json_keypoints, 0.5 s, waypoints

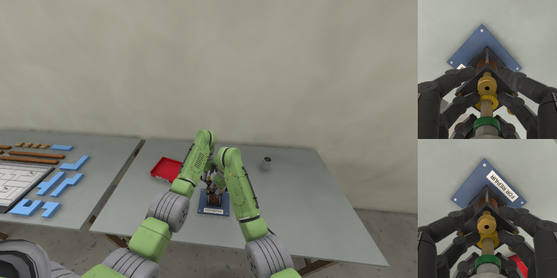R 529 -10 177, 8 8 -99, -70 72 0, 29, tips 19 -23 146, 18 22 147, -18 22 147, -18 -18 145. L 591 49 176, -7 -8 -99, 70 -72 1, 29, tips 18 23 147, 18 -22 146, -18 -17 145, -18 22 146. Base. Camera 119 8 843, 76 7 -64, 10 -100 0
{"right": {"points": [519.2, -20.2, 296.2, 546.0, -27.8, 177.0, 512.3, 7.0, 177.1], "thumb": [18.6, -22.7, 146.4], "index": [18.4, 21.8, 146.6], "middle": [-18.4, 21.6, 146.8], "ring": [-18.4, -17.5, 145.3]}, "left": {"points": [599.5, 58.8, 295.1, 607.5, 31.5, 176.0, 573.7, 66.3, 175.6], "thumb": [18.4, 22.6, 146.6], "index": [18.4, -22.0, 146.3], "middle": [-18.4, -16.5, 144.8], "ring": [-18.4, 21.6, 146.3]}, "base": [0.0, 0.0, 0.000]}

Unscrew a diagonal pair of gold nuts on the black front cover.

{"right": {"points": [500.4, -19.3, 296.1, 519.9, -34.8, 176.9, 507.8, 4.4, 176.9], "thumb": [18.7, -17.6, 147.0], "index": [18.4, 18.0, 146.7], "middle": [-18.4, 16.7, 146.9], "ring": [-18.4, -17.2, 146.6]}, "left": {"points": [619.2, 58.1, 295.9, 612.5, 33.9, 176.6, 599.8, 75.0, 176.7], "thumb": [18.4, 18.3, 146.6], "index": [18.4, -19.4, 146.3], "middle": [-18.4, -16.8, 146.5], "ring": [-18.4, 18.4, 146.3]}}
